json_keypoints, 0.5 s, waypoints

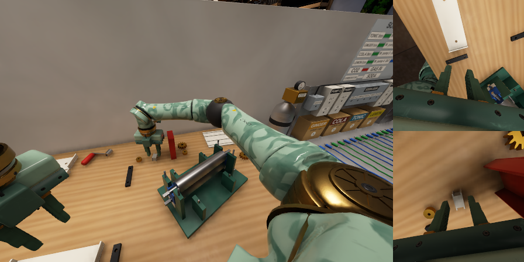R 630 -259 34, 0 -1 -100, -74 -67 1, 38. L 417 36 209, 0 1 -100, 41 -91 -1, 29. Base. Head -47 34. Camera 176 -65 461, 57 -61 -55, -73 -68 0
{"right": {"points": [629.4, -257.7, 154.4, 650.9, -240.1, 34.2, 608.3, -278.7, 34.7]}, "left": {"points": [416.7, 35.5, 329.2, 426.6, 14.1, 209.0, 406.8, 58.5, 209.3]}, "base": [0.0, 0.0, 0.000], "head": [-0.818, 0.588]}

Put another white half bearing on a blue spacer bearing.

{"right": {"points": [628.9, -258.3, 144.7, 650.6, -240.7, 24.5, 608.0, -279.4, 24.9]}, "left": {"points": [417.5, 36.7, 328.9, 426.9, 14.4, 208.8, 406.7, 58.6, 208.9]}, "base": [0.0, 0.0, 0.001], "head": [-0.804, 0.591]}
